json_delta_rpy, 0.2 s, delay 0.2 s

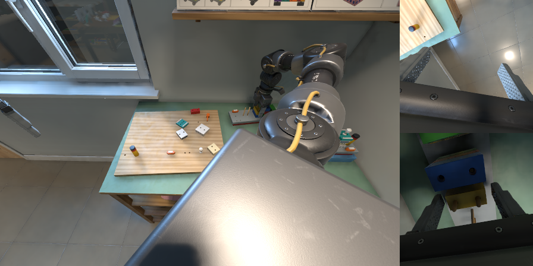R 241 -793 73, 0 0 -100, -72 70 0, 76. L 517 57 411, 0 0 -100, 0 100 0, 110. Base. Head -52 50. Camera 97 -61 662, 39 -50 -77, -79 -62 0

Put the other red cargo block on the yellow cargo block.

{"right": {"position": {"x": 1.2, "y": 0.9, "z": 21.2}, "rotation": {"roll": 0.0, "pitch": -0.1, "yaw": -0.2}}}
